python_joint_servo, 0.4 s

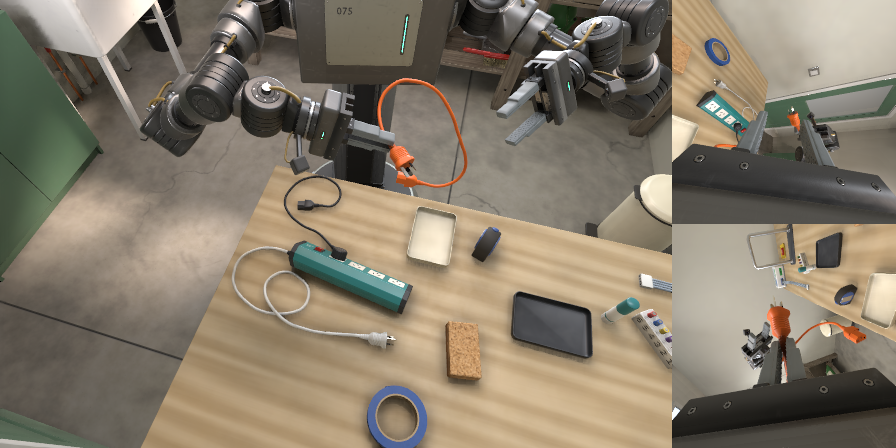R joints 76 25 -40 105 -61 10 -5, 531 16 1156, 8 96 -27, -1 -27 -96, 8. L joints 69 55 -17 131 -69 -2 -7, 514 219 1184, 64 -72 -26, -22 -49 84, 46. Torso joints 644. Base. Camera 1014 -47 1667, -53 -3 -85, -4 100 -1
right.servo_j([1.335, 0.444, -0.704, 1.827, -1.067, 0.174, -0.094])
right.gripper.move(0.008)
left.servo_j([1.196, 0.964, -0.302, 2.285, -1.213, -0.036, -0.118])
left.gripper.move(0.046)
torso.move(0.644)
base.move(0.000, 0.000, 0.000)

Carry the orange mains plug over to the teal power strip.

right.servo_j([1.327, 0.444, -0.646, 1.924, -1.067, 0.003, 0.296])
right.gripper.move(0.000)
left.servo_j([1.666, 0.915, -0.671, 2.320, -1.319, -0.042, 0.517])
torso.move(0.645)
